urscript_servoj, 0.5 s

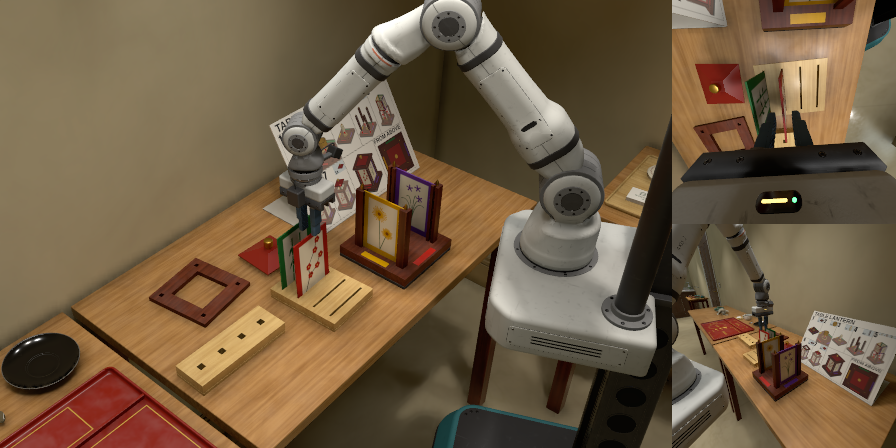R joints -5 34 107 2 42 -65, 563 52 185, -5 2 -100, -93 37 6, 22. Torso joints 590. Base. Camera 150 1284 1193, 22 -76 -61, -96 -28 0
servoj([-0.0921, 0.5907, 1.8689, 0.0357, 0.7327, -1.1259])
rq_move(203)
set_torso([0.590])
set_base([0.000, 0.000, 0.0000])

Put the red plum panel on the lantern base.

servoj([-0.0943, 0.6607, 1.8872, 0.0402, 0.6428, -1.1289])
set_base([0.000, 0.000, 0.0005])
